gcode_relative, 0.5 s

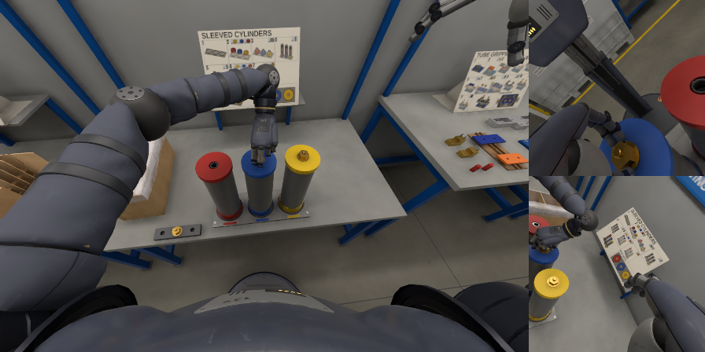R 502 -361 1368, -1 0 -100, 71 70 0, 96, tips 15 -32 111, 21 124 112, 4 125 112, -12 126 109, -30 121 88. L 502 16 1072, 0 1 -100, 100 -6 0, 34, tips 15 -22 125, 24 -71 125, 7 -71 125, -10 -43 56, -22 -42 51. Base. Head 0 55. Camera 122 -1 1506, 57 0 -82, 0 -100 0

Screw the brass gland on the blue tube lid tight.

T2 G91 G1 X0.1 Y0.0 Z-0.3 A-0.4 B-0.4 C54.5 S42.2
T2 M100 (thumb) -0.1 2.4 0.0
T2 M100 (index) 0.0 -1.4 0.0
T2 M100 (middle) 0.0 -1.2 -0.1
T2 M100 (ring) 0.4 0.2 6.7
T2 M100 (little) -0.4 0.8 5.8
